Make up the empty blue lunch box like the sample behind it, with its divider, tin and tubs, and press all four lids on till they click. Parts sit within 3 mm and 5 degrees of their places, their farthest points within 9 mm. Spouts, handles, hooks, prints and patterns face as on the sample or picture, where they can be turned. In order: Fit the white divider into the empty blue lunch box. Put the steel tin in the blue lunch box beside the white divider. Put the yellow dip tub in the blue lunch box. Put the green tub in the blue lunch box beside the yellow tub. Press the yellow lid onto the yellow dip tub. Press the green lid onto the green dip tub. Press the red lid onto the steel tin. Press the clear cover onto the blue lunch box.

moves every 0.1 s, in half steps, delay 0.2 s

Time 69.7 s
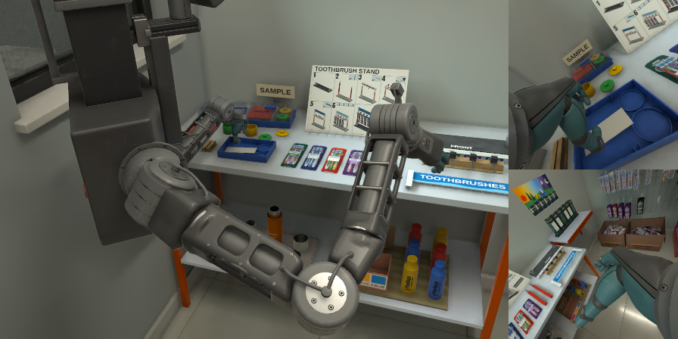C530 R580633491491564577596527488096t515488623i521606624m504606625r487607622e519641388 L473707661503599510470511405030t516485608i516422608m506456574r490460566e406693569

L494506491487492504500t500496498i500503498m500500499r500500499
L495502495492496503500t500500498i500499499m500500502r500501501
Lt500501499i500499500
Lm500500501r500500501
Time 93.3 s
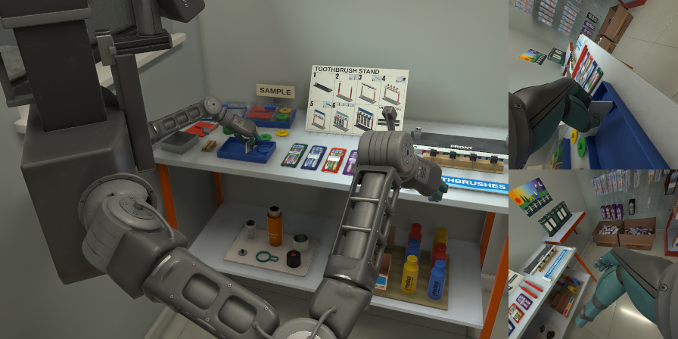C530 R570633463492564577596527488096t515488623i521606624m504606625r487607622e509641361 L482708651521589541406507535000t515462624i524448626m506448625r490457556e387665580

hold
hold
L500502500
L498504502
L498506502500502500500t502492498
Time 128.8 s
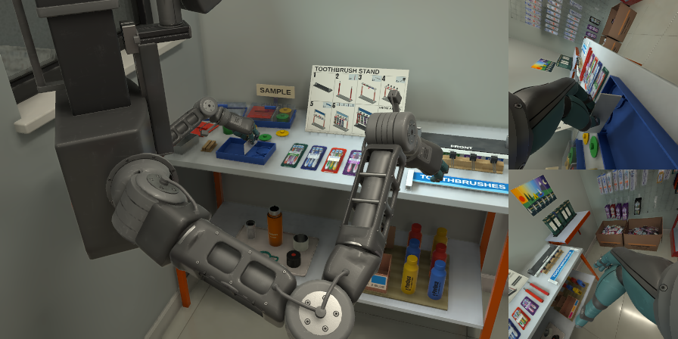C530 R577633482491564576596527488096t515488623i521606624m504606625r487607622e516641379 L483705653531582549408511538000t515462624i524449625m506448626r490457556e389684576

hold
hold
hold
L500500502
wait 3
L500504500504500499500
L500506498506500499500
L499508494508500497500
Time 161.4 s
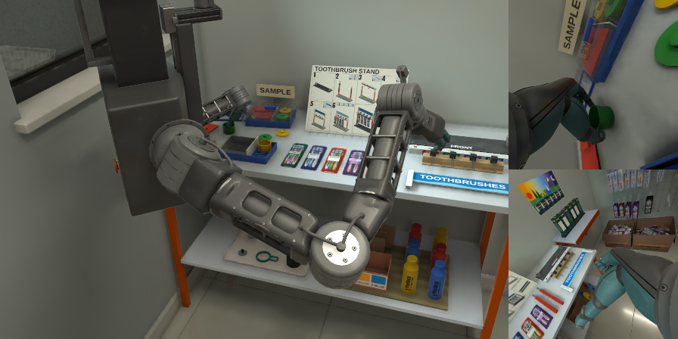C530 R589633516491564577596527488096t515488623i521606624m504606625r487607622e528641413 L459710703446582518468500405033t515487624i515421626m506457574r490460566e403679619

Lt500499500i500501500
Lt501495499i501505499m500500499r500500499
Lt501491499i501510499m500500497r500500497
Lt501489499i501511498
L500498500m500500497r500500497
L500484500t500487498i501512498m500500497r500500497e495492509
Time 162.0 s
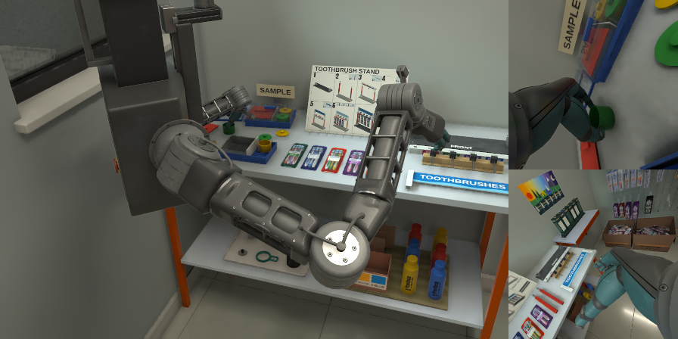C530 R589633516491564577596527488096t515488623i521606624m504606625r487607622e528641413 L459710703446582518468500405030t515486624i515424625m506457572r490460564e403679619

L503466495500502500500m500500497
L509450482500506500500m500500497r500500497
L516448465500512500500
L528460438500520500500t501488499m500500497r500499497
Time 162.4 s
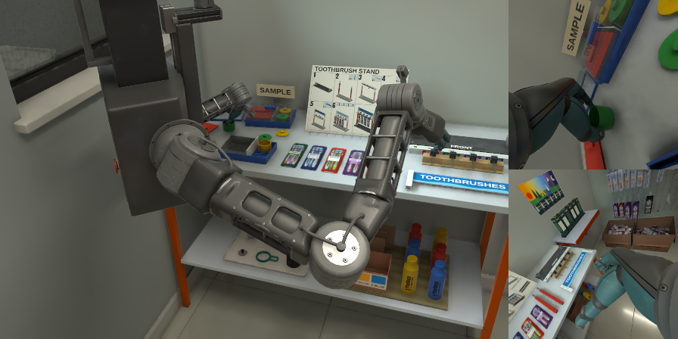C530 R589633516491564577596527488096t515488623i521606624m504606625r487607622e528641413 L460704702446582520467501406029t515485624i515425625m506456568r490460560e402677620

L539474416500526502500
L545482405500530502500m500500497r500499498
L547484403500532500500
L547484403498532500500e484504487
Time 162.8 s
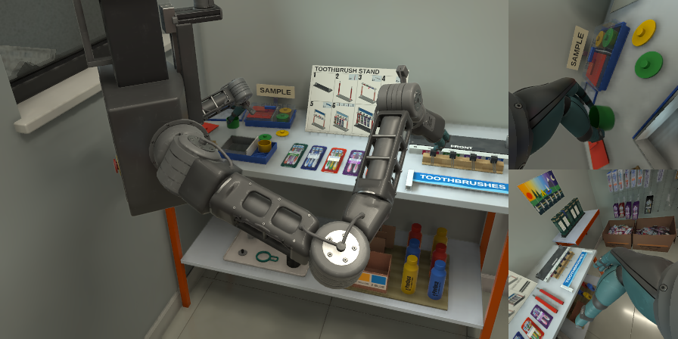C530 R589633516491564576596527488096t515488623i521606624m504606625r487607622e528641413 L467698687450581529451501413029t515485624i515425625m506456565r490458557e398679617

L547486403498530500500t501487498m500499499r500499499e488502492
L547484405500530500500
L547486403500532500500
L547486403498532500500
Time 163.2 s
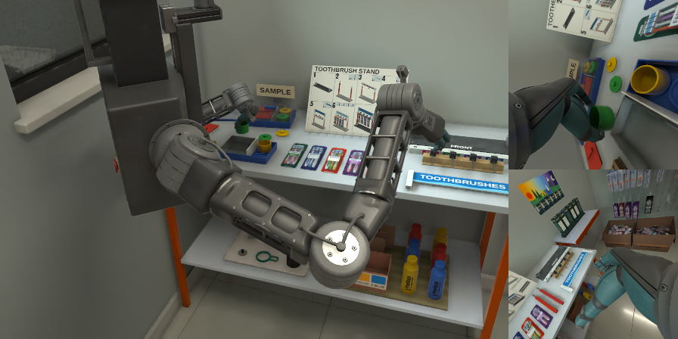C530 R589633516491564577596527488096t515488623i521606624m504606625r487607622e528641413 L477694668458581540433501426029t515485624i515425625m506456563r490457556e395679615

L545488405498532500500
L542496414498528500500
L534512427500524500500
L523526454500516498500
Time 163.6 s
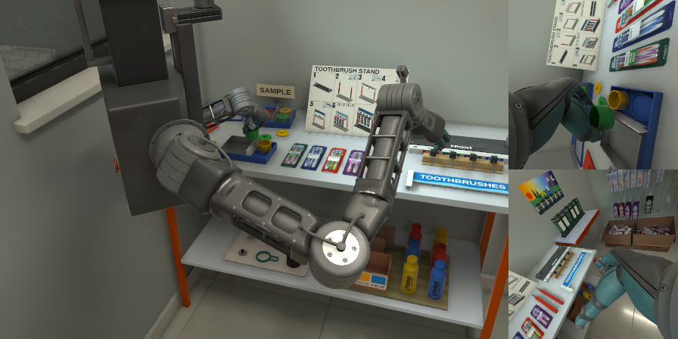C530 R589633516491564576596527488096t515488623i521606624m504606625r487607622e528641413 L487692648467581548418500443030t515485624i515425625m506455563r490457556e397681614

L511534478e489500496
L501524496498502500500e492498499
hold
hold
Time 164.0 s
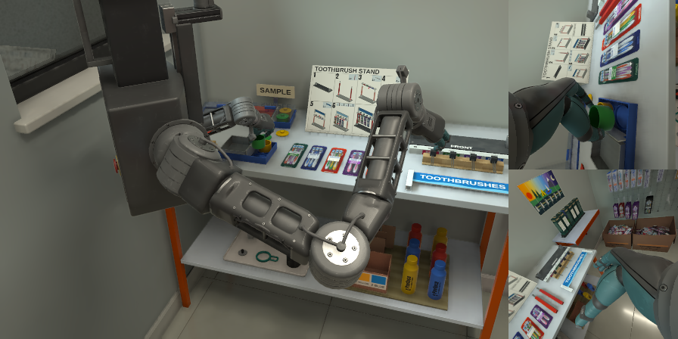C530 R589633516491564576596527488096t515488623i521606624m504606625r487607622e528641413 L490698642471582550414500449030t515485624i515425625m506455563r490457556e396681613

hold
L502512502
L502524502
L502534500
L500538500
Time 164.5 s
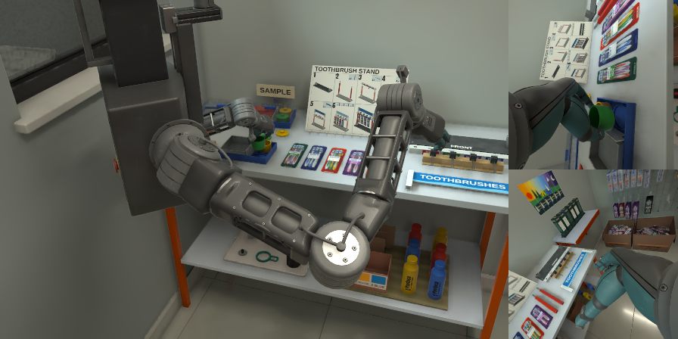C530 R589633516491564577596527488096t515488623i521606624m504606625r487607622e528641413 L490699642471582550414500449030t515485624i515425625m506455563r490457556e396681612

L500536502
L500532500
L500526500
L500518500
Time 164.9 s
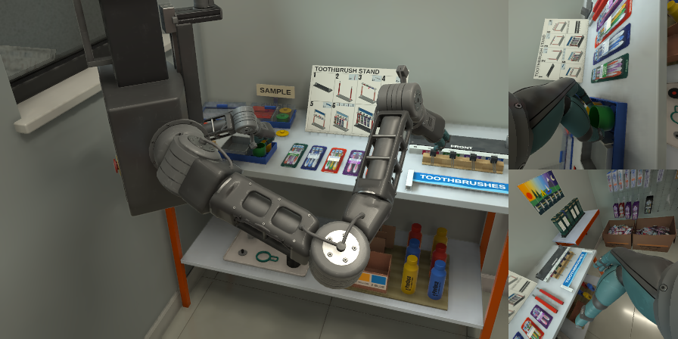C530 R589633516491564576596527488096t515488623i521606624m504606625r487607622e528641413 L490707643471582550414500449030t515485624i515425625m506455563r490457556e394682610

L500510500
hold
hold
L500502500498500500500t501494499i501506499
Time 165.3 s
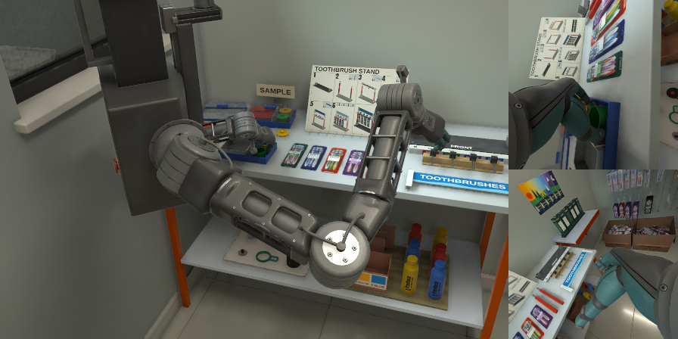C530 R589633516491564577596527488096t515488623i521606624m504606625r487607622e528641413 L490710643471582550414500449030t515485624i515425625m506455563r490457556e394682609

Lt501500500i501500500
Lt500502500i500498500
Lt500504500i500496500
Lt500505500i500493500m500501503r500501502
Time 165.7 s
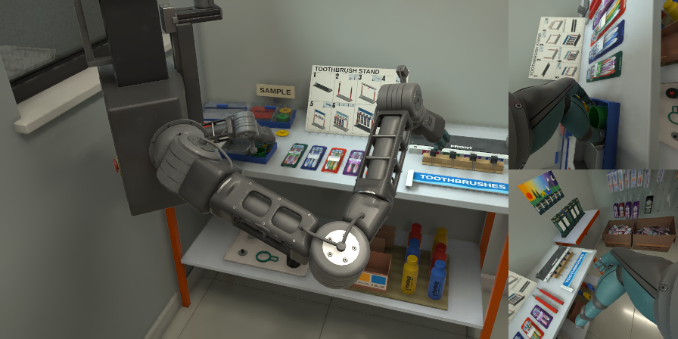C530 R589633516491564577596527488096t515488623i521606624m504606625r487607622e528641413 L490710643471582549414499449032t515487624i515423625m506455563r490457556e394682609

Lm500500506r500501505
Lt501504500i500497500m500501507r500501505
Lm500500506r500501506
L500490500m500500505r500501505
L500472500t502502500r500501504
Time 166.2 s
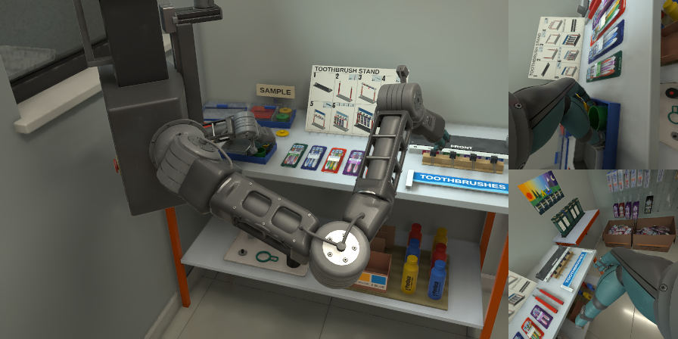C530 R589633516491564577596527488096t515488623i521606624m504606625r487607622e528641413 L490710643471582549414499449038t514490624i515417625m506456569r490459560e394682609

L507460515500504500500t501499500m500500502
L518458537500508500500t500498500
L529466566502512500500
L539482587502516498500
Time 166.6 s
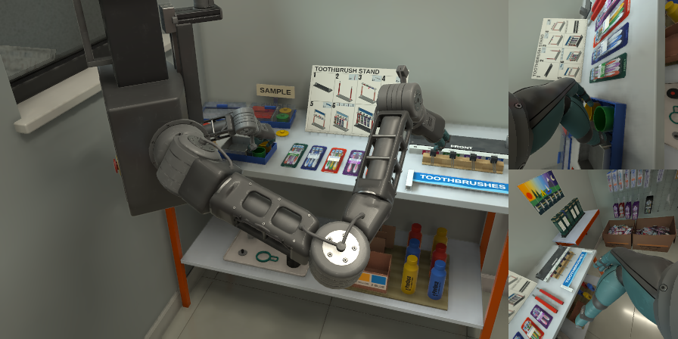C530 R589633516491564576596527488096t515488623i521606624m504606625r487607622e528641413 L491706643471582549413499450040t516492624i515417625m506456574r490460565e395682611

L542494596500518500500t500499500
L545496600500520500500
L547496602500520498500
L547498602502520498500
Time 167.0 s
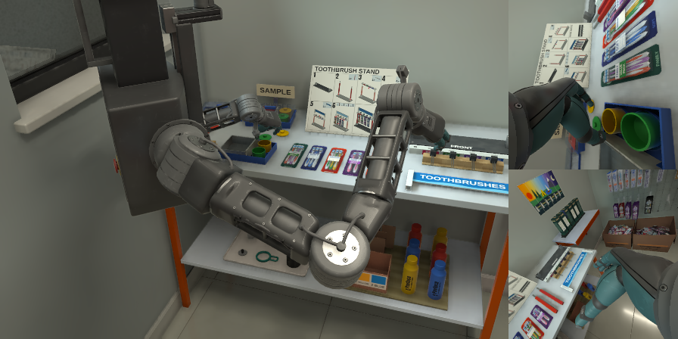C530 R589633516491564577596527488096t515488623i521606624m504606625r487607622e528641413 L499701662477582553408499461038t515490624i515417625m506456574r490460566e400676621

L544500596502518500500
L541504590502518500500
L535514573500516498500
L520526545500510498500
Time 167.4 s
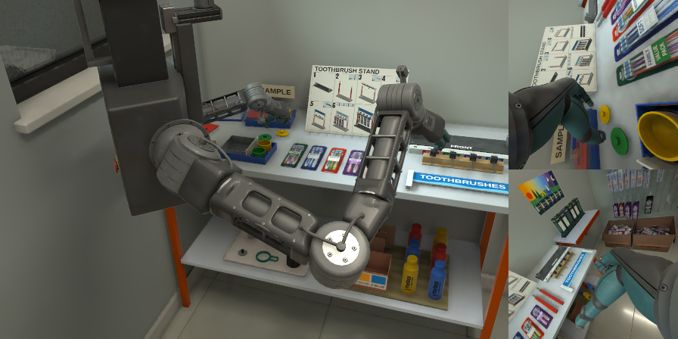C530 R589633516491564577596527488096t515488623i521606624m504606625r487607622e528641413 L508701680484582555404500472038t515490624i515417625m506456574r490460566e406672627

L509528519
L503518504
hold
hold
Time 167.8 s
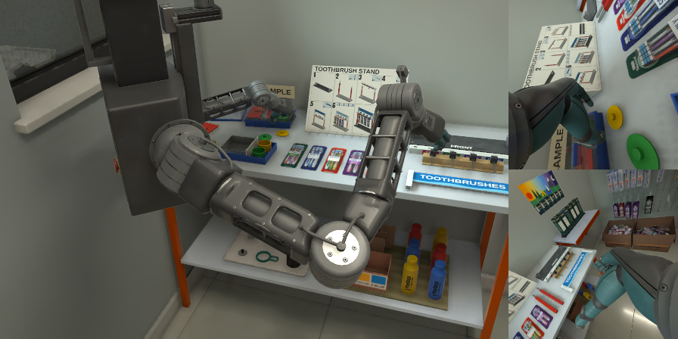C530 R589633516491564577596527488096t515488623i521606624m504606625r487607622e528641413 L513704691488582556402500479038t515490624i515417625m506456574r490460566e411670630

L500500500
L500506500t500488500i500512500
L500518500
L500528498t500489500i501512500
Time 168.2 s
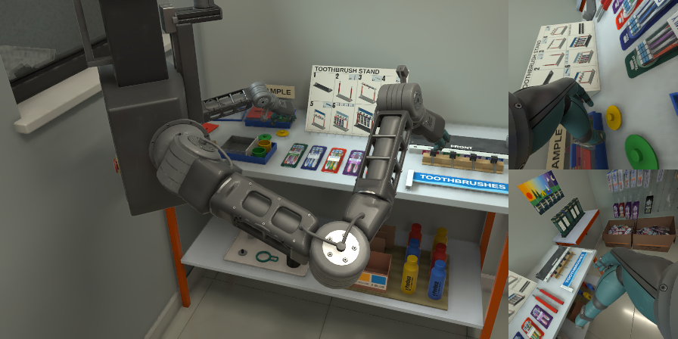C530 R589633516491564577596527488096t515488623i521606624m504606625r487607622e528641413 L513705691488582556402500479037t515489624i515417625m506456574r490460566e411670629

L500532498t500492500i500505500
L500530498t500499500i500505500
L500528500t500498500
L500520500
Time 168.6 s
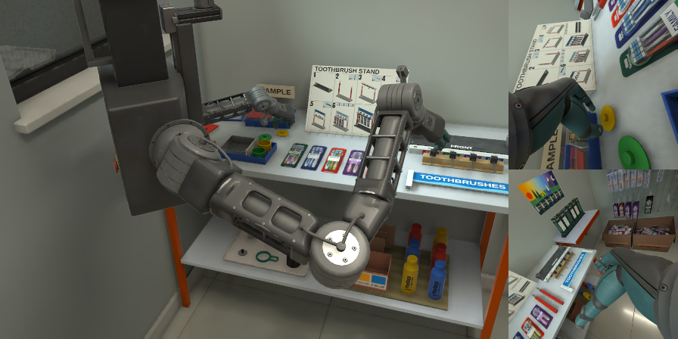C530 R589633516491564576596527488096t515488623i521606624m504606625r487607622e528641413 L513711691488582556402500479017t515475624i515430625m506456574r490460566e411672628

L500510500t501494499i501506499m500500499r500500499
Lt500499500i500502500m500500501r500500501
Lt501495499i501506499m500500499r500500499
Lt500498500i500502500m500500497r500500497
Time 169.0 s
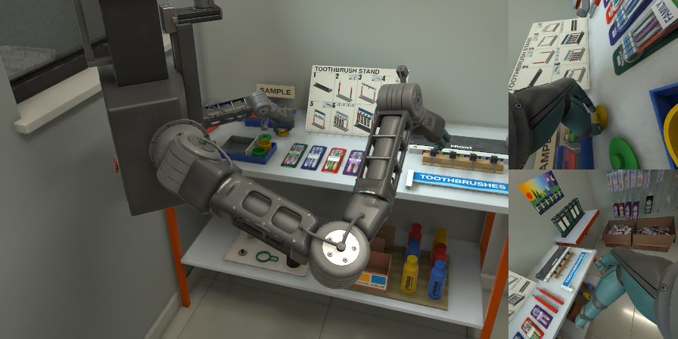C530 R589633516491564576596527488096t515488623i521606624m504606625r487607622e528641413 L513714691488582556402500479013t515474624i515434625m506456574r490460565e411673627

Lt500497499i500503499
Lt500497500i500503500m500500497r500500497
L500492500m500500497r500499498
L498474498i500502500m500500497r500499498
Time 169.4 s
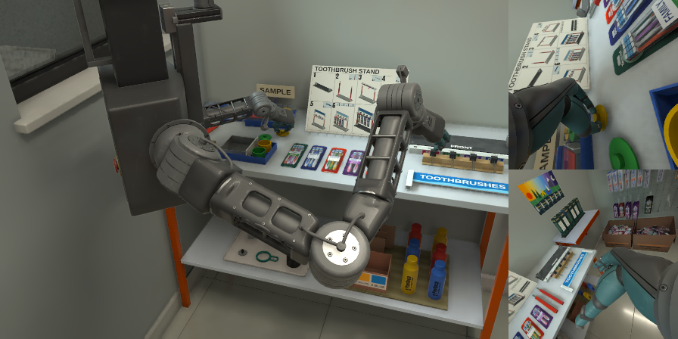C530 R589633516491564577596527488096t515488623i521606624m504606625r487607622e528641413 L513714691488582556402500479007t515470623i516439625m507456571r490460562e411673627

L492458487500494500500t500497500i500504499r500499498
L482450466500486500500t500495499i500505499m500499498r500499498
L472452440500476500500t500498501i500502501m499500506r500501506
L462458421500468500500t500499501
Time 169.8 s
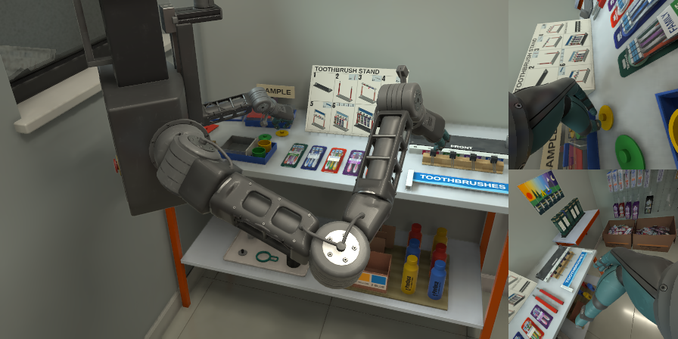C530 R589633516491564577596527488096t515488623i521606624m504606625r487607622e528641413 L512708690487582556403500477002t515467624i516442624m507456568r490459560e410672628

L457464412500464502500t500499501i500502501m500500506
L457464410500462502500t500496500i501504500
L468474432500470500500t500495500i501505500
L484488466t500495500i501504500
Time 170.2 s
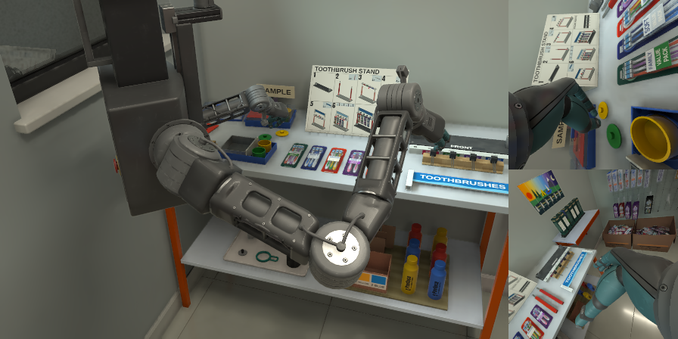C530 R589633516491564576596527488096t515488623i521606624m504606625r487607622e528641413 L504700673475582552410500456000t515465624i516444626m506456574r490460566e407676623

Lt500496500
Lt500499499i500503499
Lt500494498i500508498m500500499r500500499
Li501508498m500500497r500500497
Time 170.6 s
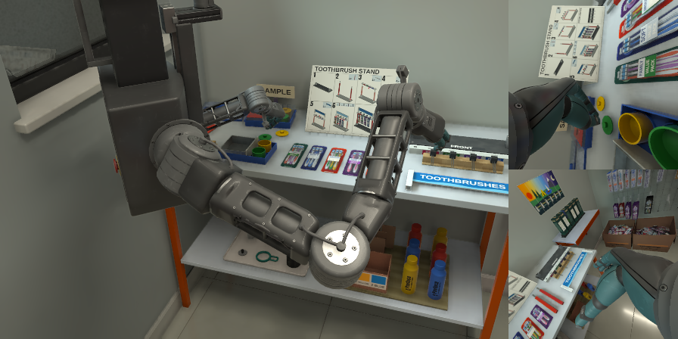C530 R589633516491564577596527488096t515488623i521606624m504606625r487607622e528641413 L500697667470582549415501447000t515460625i517448626m506456574r490460566e407679620

L503500504500502500500t500496499i501504499
L507502515500506500500t500502499i499496500m500500499r500500499
L513502530500512500500t500510500i498488501m500500502r500500502
L522504545500518500500t500512500i498485500
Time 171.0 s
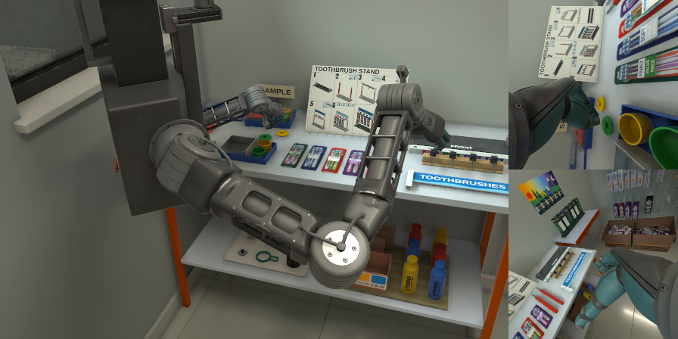C530 R589633516491564576596527488096t515488623i521606624m504606625r487607622e528641413 L501697667471582550414501448000t515460624i517449626m506456572r490460564e407679620

L528506560500524500500i498485501m500500502r500500502
L535510573500530500500i499489499
L537514575500532500500i500496499
L534518567500528498500i500500499
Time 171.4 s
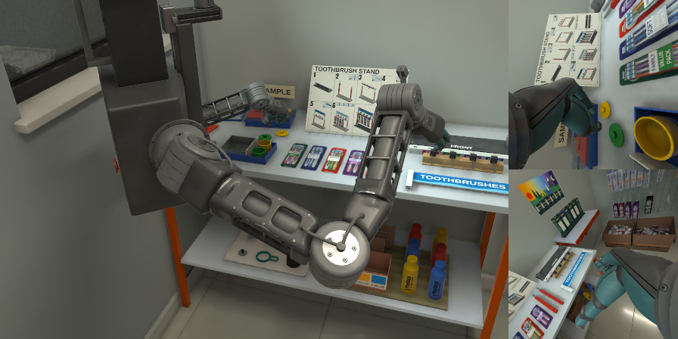C530 R589633516491564577596527488096t515488623i521606624m504606625r487607622e528641413 L506699677477582553408500461011t515472624i515435627m506456574r490460566e407676624

L525524553500522498500
L515528532500514500500
L507524515
L503514504
